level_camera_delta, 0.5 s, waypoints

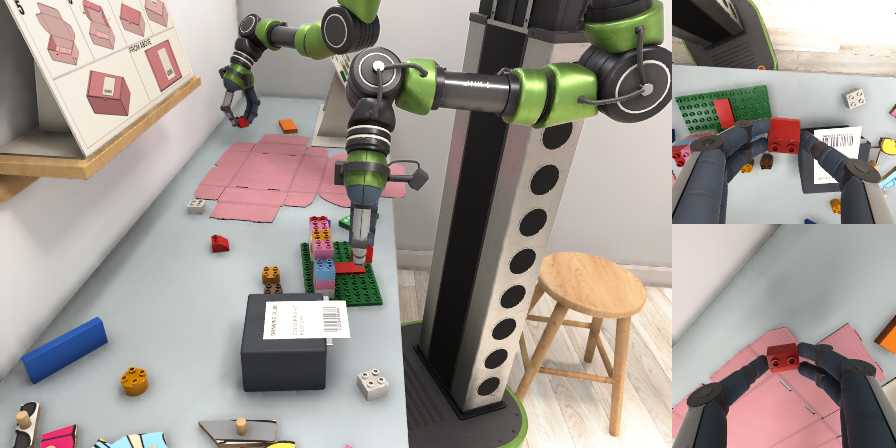R -253 454 1352, -1 100 1, 65 0 76, 28, tips 0 -23 145, 12 22 147, -12 22 146. L 50 394 611, 0 100 -1, -11 -1 -99, 28, tips 0 23 145, 12 -22 146, -12 -22 146. Base. Camera 1281, 2 50 86, 100 -3 0

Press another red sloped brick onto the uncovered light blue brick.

R522493430504410502485t500504499i500497499m500496499 L449386553501560500485t500493498i500505499m500506499
